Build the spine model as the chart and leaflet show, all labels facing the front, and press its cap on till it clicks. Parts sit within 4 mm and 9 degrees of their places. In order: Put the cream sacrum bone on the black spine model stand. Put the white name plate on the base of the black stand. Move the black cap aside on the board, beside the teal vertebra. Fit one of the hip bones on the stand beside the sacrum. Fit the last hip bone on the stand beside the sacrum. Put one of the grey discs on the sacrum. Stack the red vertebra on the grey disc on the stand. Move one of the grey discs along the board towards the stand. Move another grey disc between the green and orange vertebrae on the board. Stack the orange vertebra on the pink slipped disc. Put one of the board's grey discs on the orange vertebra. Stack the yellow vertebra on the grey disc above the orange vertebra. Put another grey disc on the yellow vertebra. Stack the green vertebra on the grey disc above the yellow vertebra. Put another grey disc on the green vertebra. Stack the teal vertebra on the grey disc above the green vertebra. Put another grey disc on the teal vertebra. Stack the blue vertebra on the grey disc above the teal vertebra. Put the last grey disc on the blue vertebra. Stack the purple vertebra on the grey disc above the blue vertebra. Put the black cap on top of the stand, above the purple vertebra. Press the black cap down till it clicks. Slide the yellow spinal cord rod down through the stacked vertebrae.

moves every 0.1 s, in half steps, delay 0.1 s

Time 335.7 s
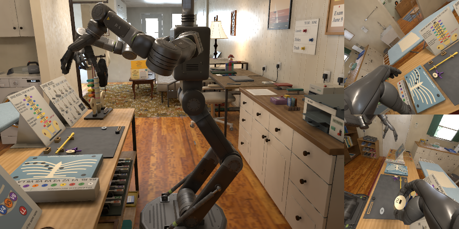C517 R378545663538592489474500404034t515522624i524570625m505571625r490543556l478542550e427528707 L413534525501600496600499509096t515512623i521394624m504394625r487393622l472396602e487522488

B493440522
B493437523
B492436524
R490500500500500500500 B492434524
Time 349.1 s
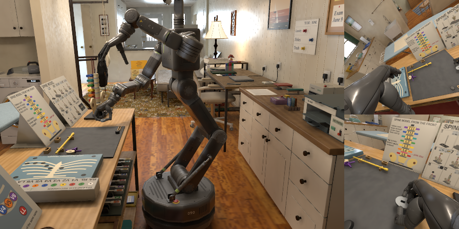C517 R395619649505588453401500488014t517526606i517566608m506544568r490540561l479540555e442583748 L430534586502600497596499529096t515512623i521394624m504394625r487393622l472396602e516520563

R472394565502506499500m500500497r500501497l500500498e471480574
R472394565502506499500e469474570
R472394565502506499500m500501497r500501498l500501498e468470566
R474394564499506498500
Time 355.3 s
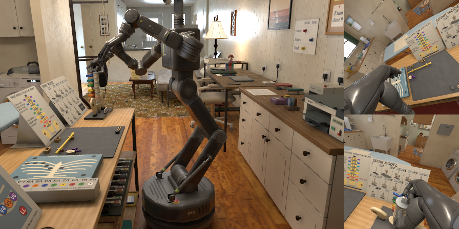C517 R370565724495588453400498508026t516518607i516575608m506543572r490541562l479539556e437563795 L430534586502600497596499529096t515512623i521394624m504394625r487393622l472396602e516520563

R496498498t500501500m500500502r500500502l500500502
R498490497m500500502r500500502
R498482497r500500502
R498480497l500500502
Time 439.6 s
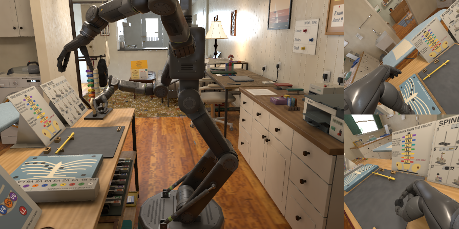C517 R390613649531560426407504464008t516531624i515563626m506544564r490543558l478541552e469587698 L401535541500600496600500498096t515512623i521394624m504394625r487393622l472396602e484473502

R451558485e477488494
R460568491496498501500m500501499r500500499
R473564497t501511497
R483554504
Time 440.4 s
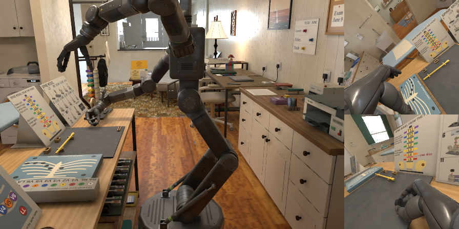C517 R384627646534555423409499460009t516530624i515563626m506545563r490543556l478542551e456580693 L401535541500600496600500498096t515512623i521394624m504394625r487393622l472396602e484473502

Ri501494499m500499503r500499502l501499502
hold
Rm500500502r500499502l501499502
hold
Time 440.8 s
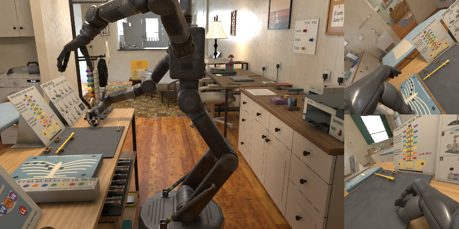C517 R384627645534555423408500460009t516530625i515564626m506544566r490542559l479540553e456580693 L401535540500600496600500498096t515512623i521394624m504394625r487393622l472396602e484473502

hold
hold
R489516505
R487518506
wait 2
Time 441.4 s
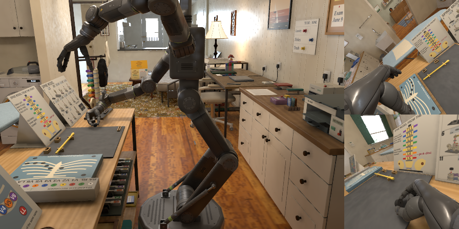C517 R383627646534555423408500460009t516530625i515564626m506544566r490541559l479540554e456579693 L401535541500600496600500498096t515512623i521394624m504394625r487393622l472396602e484473502

hold
R493522505501500497500
R493526505t501505498i501495498m500500501l500500501
R492528506499500496500m500499502r500500501
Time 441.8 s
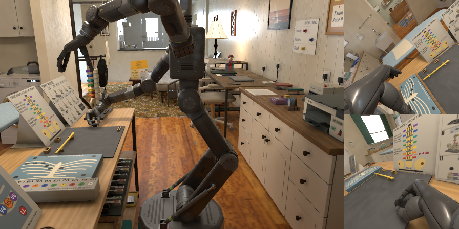C517 R384628646534555424409500459009t516530625i515564626m506544566r490541559l479540554e455579693 L401535541500600496600500498096t515512623i521394624m504394625r487393622l472396602e484473502

R492528506t501505499
R492530506i500495499
R493528507501502497500
R491526508
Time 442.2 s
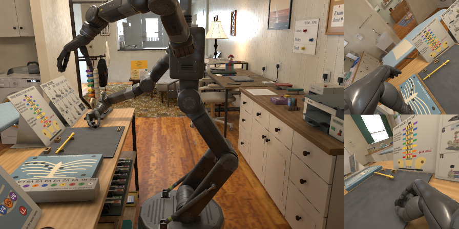C517 R384630646534555423409500460009t516530624i515564626m506543568r490542560l478540555e454579692 L401535540500600496600500498096t515512623i521394624m504394625r487393622l472396602e484473502

R492528510501502494500
R491526511
R491526511
R491528511
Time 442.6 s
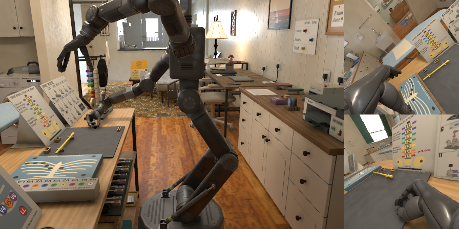C517 R383630646534555424408501460009t516530625i515564626m506543568r490542560l478540555e454578692 L401535541500600496600500498096t515512623i521394624m504394625r487393622l472396602e484473502

R492530510
R492528510
Rt499504499i500496499
Rt500501500i500499500
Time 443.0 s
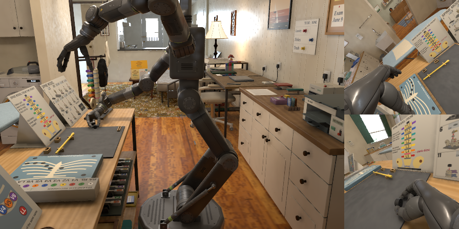C517 R383631647534555424408500460009t516530625i515564626m506543568r490542560l478540555e453577692 L401535541500600496600500498096t515512623i521394624m504394625r487393622l472396602e484473502

Rt500499500i500501500
Rt500498500i500501500
Rt500498500i500502500
Rt500497500i500503500
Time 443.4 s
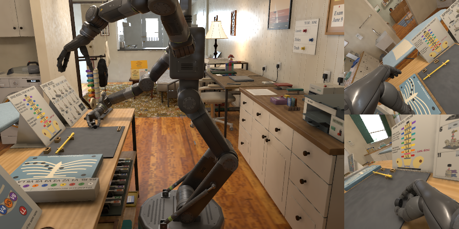C517 R383631647534555424408501460011t516528625i515565626m506543568r490542560l478540555e453577692 L401535541500600496600500498096t515512623i521394624m504394625r487393622l472396602e484473502

Rt500495500i500506500m500500501r500500501l500500501
Rt500494500i500506500m500500502r500499503l500499502
Rt499496500m500500502r500498503l501499503
Rm500500502r500499503l501499503
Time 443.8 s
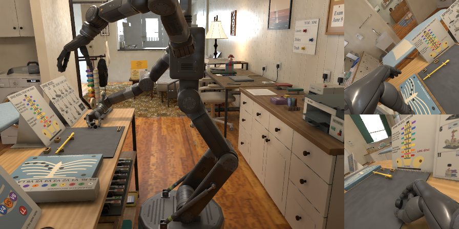C517 R383631647534555424408501460020t516523625i515572626m506543570r490540563l479539557e453577692 L401535541500600496600500498096t515512623i521394624m504394625r487393622l472396602e484473502

Ri500500499m500500502r500500502
Rm500500502r500500502l500500502
Rm500500502r500500502
Rm500500502
Rm500500502
Rm500500502
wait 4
R492522506502500496500
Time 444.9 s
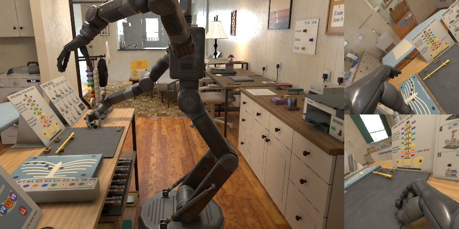C517 R383631647534555424408501460021t515522625i515572625m506543574r490540566l479539559e453577692 L401535541500600496600500498096t515512623i521394624m504394625r487393622l472396602e484473502

R492516506504500499500
R491506504513500505500
R492498503524500510500t500498500i500501500
R494488499536500517500
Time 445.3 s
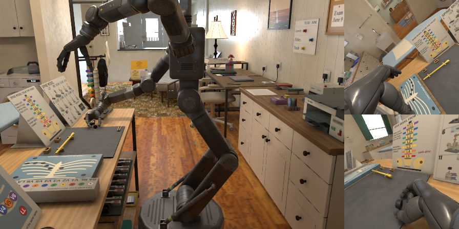C517 R383629647531567432409501460022t515522625i515572625m506543574r490540566l479539559e458581694 L401535541500600496600500498096t515512623i521394624m504394625r487393622l472396602e484473502

R497480495544500521500
R498478494549500522500
R498478494552500522500
R497480492553502524500
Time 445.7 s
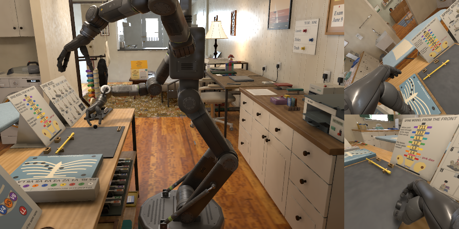C517 R384625647519588458408501460023t515520625i515573625m506543574r490540566l479539559e465585698 L401535541500600496600500498096t515512623i521394624m504394625r487393622l472396602e484473502

R497482492550500523500
R497482495546500521500
R497484495545500520500
R498490494544502518500
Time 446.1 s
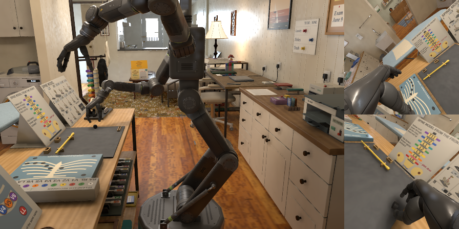C517 R384621646502600495408500461023t515520625i515573625m506543574r490540566l479539559e466585698 L401535541500600496600500498096t515512623i521394624m504394625r487393622l472396602e484473502

R497494495544502518500
R497496492548500520500e510506498
R498498490551500521500e501500502
R500506490554500521500e503504493
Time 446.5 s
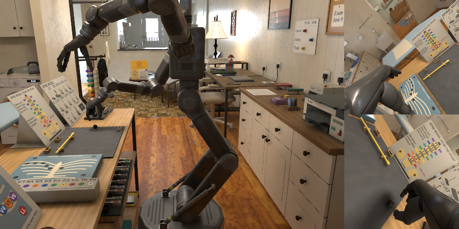C517 R384619646489596526408500461023t515520625i515573625m506543574r490540566l479539559e464585695 L401535540500600496600500498096t515512623i521394624m504394625r487393622l472396602e484473502

R500514490554500521500e508510480
R500520490552500522500e511510473
R500520490551500521500
R499516491541500518500
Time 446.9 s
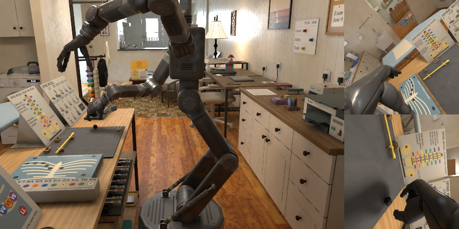C517 R384621645474574562408500462023t515520625i515573625m506543574r490540566l479539559e462585687 L401535540500600496600500498096t515512623i521394624m504394625r487393622l472396602e484473502

R498516494531500513500
R498526497519500506500
R498534497
R496528498501500502500
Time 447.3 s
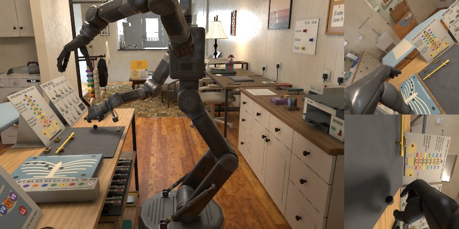C517 R385624644471565570408500462023t515520625i515573625m506543574r490540566l479539559e462585683 L401535541500600496600500498096t515512623i521394624m504394625r487393622l472396602e484473502

R494518499
hold
hold
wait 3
R494508499
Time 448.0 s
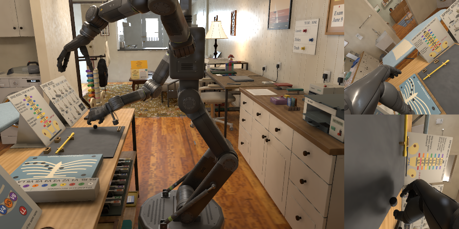C517 R384626644471565570408499462023t515520625i515573625m506543574r490540566l479539559e463585682 L401535541500600496600500498096t515512623i521394624m504394625r487393622l472396602e484473502

hold
hold
hold
R496510501502500499500
R496516501502498499500
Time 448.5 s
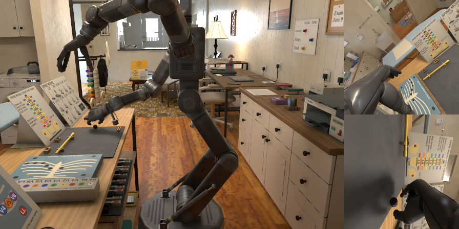C517 R384627644471565571407500462023t515520625i515573625m506543574r490540566l479539559e463585682 L401535541500600496600500498096t515512623i521394624m504394625r487393622l472396602e484473502

R496524498502498499500
R497528499
R496524498
R494516499
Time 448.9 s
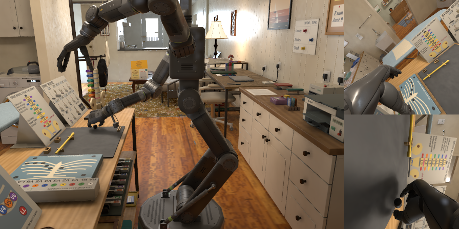C517 R384631644471564571408500461023t515520625i515573625m506543574r490540566l479539559e463585681 L401535541500600496600500498096t515512623i521394624m504394625r487393622l472396602e484473502

R494512499
R496508501
hold
Rt500504500i500498500
Rt500506500i500496500
